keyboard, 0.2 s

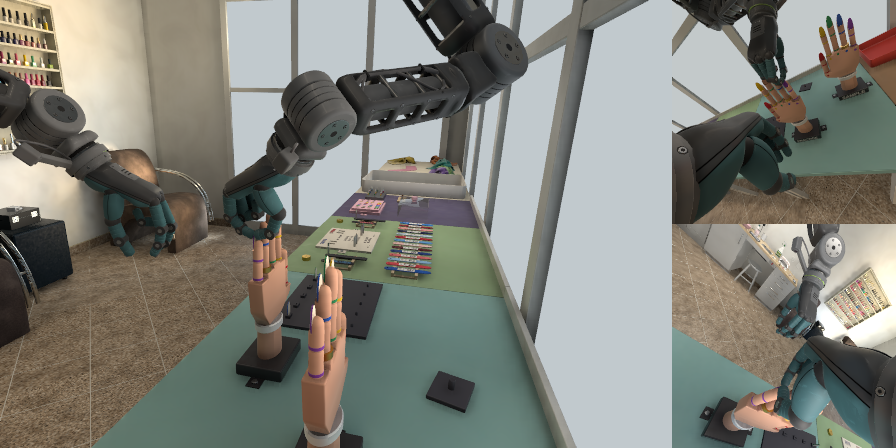R -117 191 565, 3 98 21, -92 -6 40, 0, tips 18 37 107, 19 52 109, 7 45 63, -10 43 56. L -307 221 598, 2 100 1, -98 2 -21, 24, tips 15 -27 124, 24 -67 125, 6 -67 125, -10 -40 66. Camera 425, 1 28 96, 100 -2 0

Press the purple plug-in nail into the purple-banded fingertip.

R> d4 r10 w2 z7 thumb 0 -6 0 index -1 8 0 middle 0 0 1 ring 0 -2 2
